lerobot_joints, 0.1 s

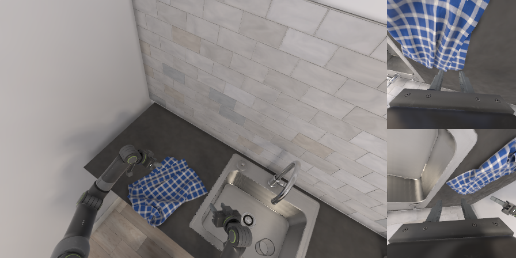R joints 37 -3 107 31 -104 -6, 586 -37 319, 41 58 -71, -63 74 24, 46. L joints 30 40 98 55 -94 11, 602 341 282, 44 -28 -85, 18 96 -23, 37. Torso joints 760. Camera 313 -25 1267, 49 28 -83, 56 -83 6
{"right_j1.pos": 37.0, "right_j2.pos": -3.3, "right_j3.pos": 106.8, "right_j4.pos": 30.8, "right_j5.pos": -104.5, "right_j6.pos": -6.4, "right_grip.pos": 42, "left_j1.pos": 30.2, "left_j2.pos": 40.2, "left_j3.pos": 98.3, "left_j4.pos": 54.9, "left_j5.pos": -94.4, "left_j6.pos": 11.1, "left_grip.pos": 34, "t1.pos": 760.1}

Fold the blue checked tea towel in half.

{"right_j1.pos": 37.0, "right_j2.pos": -3.4, "right_j3.pos": 106.8, "right_j4.pos": 30.8, "right_j5.pos": -104.5, "right_j6.pos": -6.4, "right_grip.pos": 42, "left_j1.pos": 34.3, "left_j2.pos": 33.0, "left_j3.pos": 92.5, "left_j4.pos": 45.3, "left_j5.pos": -93.9, "left_j6.pos": 2.2, "left_grip.pos": 37, "t1.pos": 760.1}
